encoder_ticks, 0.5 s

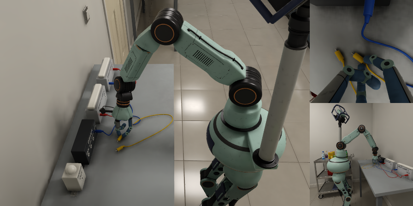R joints 11 44 105 46 32 61, 516 -12 23, 14 35 -93, -36 -85 -37, 21, tips 0 28 102, 12 7 146, -12 7 147. Torso joints 322. Base. Camera 272 828 982, 6 -74 -67, -100 -5 -4
2178,2547,3238,2568,2414,2748,21,0,28,102,12,7,146,-12,7,147,322,0,0,2048

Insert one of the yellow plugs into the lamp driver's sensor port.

2177,2559,3234,2577,2408,2737,22,0,28,102,12,6,147,-12,8,147,322,0,0,2048
